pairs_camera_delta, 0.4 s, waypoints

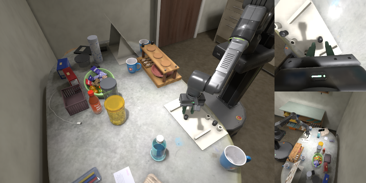R 270 106 807, 5 68 73, -100 2 5, 33. Base. Camera 748, -5 -68 -73

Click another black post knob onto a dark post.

position x=+3 y=+31 z=+32 rotation rx=-0.1 ry=-0.1 rz=+0.1
